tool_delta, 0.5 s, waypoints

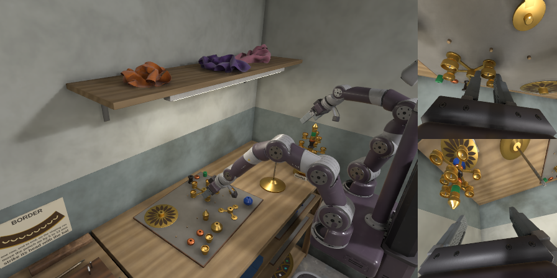R 539 465 1241, -34 79 51, -83 0 -55, 94. L 5 794 1027, -49 79 36, -60 0 -80, 30. Base. Camera 843, 1 43 90, 100 -2 0

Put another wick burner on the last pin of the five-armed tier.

R500500500 L503500503500500500470
